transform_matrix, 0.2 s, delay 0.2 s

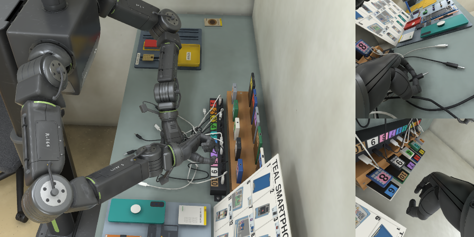R 528 -211 192, 98 -12 -14, 12 99 -1, 9, tips 14 25 90, 14 55 92, 6 37 62, -8 33 55, -18 33 50. L 357 -80 25, -20 -14 -97, -56 83 0, 0, tips 14 -31 90, 15 -48 92, 6 -38 53, -8 -35 47, -18 -35 42. Base. Camera 492 -991 1109, -7 70 -71, 99 11 0
right matrix: -0.140 0.117 0.983 0.528 0.009 0.993 -0.117 -0.211 -0.990 -0.007 -0.140 0.192; gripper: 0.009; thumb: 0.014 0.025 0.090; index: 0.014 0.055 0.092; middle: 0.006 0.037 0.062; ring: -0.008 0.033 0.055; little: -0.018 0.033 0.050
left matrix: -0.806 -0.556 -0.202 0.357 -0.539 0.831 -0.138 -0.080 0.244 -0.003 -0.970 0.025; gripper: 0.000; thumb: 0.014 -0.031 0.090; index: 0.015 -0.048 0.092; middle: 0.006 -0.038 0.053; ring: -0.008 -0.035 0.047; little: -0.018 -0.035 0.042
base: 0.000 0.000 0.000

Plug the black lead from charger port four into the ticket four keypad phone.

right matrix: -0.140 0.117 0.983 0.527 0.009 0.993 -0.117 -0.211 -0.990 -0.008 -0.141 0.192; index: 0.014 0.056 0.092; middle: 0.006 0.036 0.061; ring: -0.009 0.033 0.054; little: -0.017 0.033 0.049
left matrix: -0.935 -0.239 -0.261 0.257 -0.230 0.971 -0.064 -0.055 0.269 0.000 -0.963 0.024; thumb: 0.016 -0.041 0.085; index: 0.017 -0.038 0.086; ring: -0.008 -0.034 0.048
